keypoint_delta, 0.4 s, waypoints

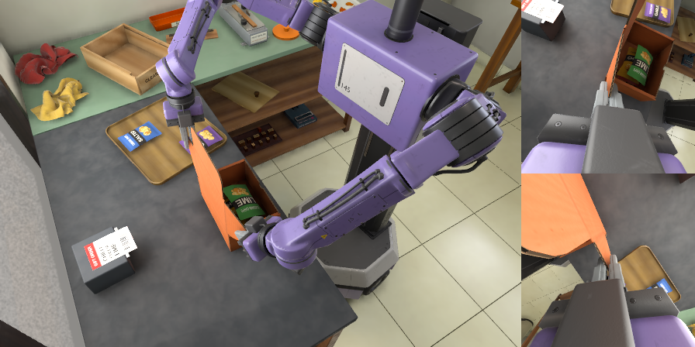R -194 739 698, 3 98 -18, -97 -1 -24, 9. L -42 769 431, -49 72 49, 72 1 70, 6. Base. Camera 934, 0 78 62, 100 0 0

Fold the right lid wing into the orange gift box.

R529501502488499488478499510 L532500544455499450475499450 B500500500
